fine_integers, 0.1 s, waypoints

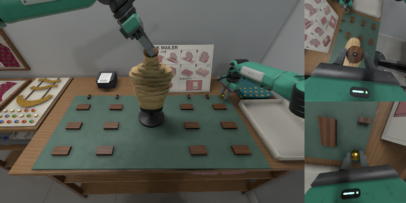R 775 -450 833, 1 1 -100, 94 34 2, 27. L 619 7 1196, 1 -57 -82, -100 -9 5, 55. Base. Head 0 44. Camera 139 0 1397, 72 0 -70, 0 -100 0
77517,-44963,83258,17975,25707,237,2669,61889,668,119619,19614,-17724,5620,5483,0,0,0,33,7656

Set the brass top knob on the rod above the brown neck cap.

77607,-45047,83218,18019,25728,189,0,61909,670,119223,19565,-17653,5573,7182,-8,-46,-2,58,7670
